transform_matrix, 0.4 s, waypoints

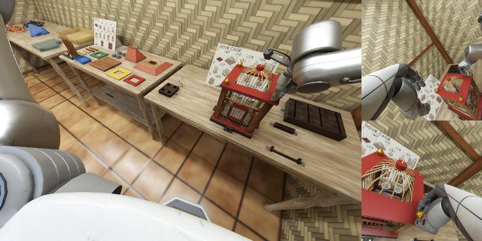R 610 -220 276, 0 0 -100, 82 -57 0, 16, tips 16 34 134, 26 67 136, 7 66 135, -11 47 60. L 634 148 581, 22 -26 -94, -60 72 -34, 42, tips 14 -22 134, 25 -80 135, 7 -80 135, -11 -80 131. Base. Camera 129 24 584, 61 20 -77, 31 -95 0
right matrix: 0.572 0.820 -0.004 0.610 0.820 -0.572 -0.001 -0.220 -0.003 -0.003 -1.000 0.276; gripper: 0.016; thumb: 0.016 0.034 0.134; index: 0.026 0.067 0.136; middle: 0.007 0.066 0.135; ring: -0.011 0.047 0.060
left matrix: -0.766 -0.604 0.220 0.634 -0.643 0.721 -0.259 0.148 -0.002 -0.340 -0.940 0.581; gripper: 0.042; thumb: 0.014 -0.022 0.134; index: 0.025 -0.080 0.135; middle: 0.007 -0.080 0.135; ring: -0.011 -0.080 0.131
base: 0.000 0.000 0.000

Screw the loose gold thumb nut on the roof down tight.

right matrix: 0.548 0.836 -0.005 0.610 0.836 -0.548 -0.003 -0.219 -0.005 -0.003 -1.000 0.276; gripper: 0.018; thumb: 0.016 0.033 0.134; index: 0.026 0.068 0.136; middle: 0.007 0.067 0.135
left matrix: -0.772 -0.597 0.219 0.634 -0.636 0.726 -0.261 0.148 -0.003 -0.340 -0.940 0.581; gripper: 0.043; thumb: 0.013 -0.022 0.134; middle: 0.007 -0.081 0.135; ring: -0.011 -0.081 0.131
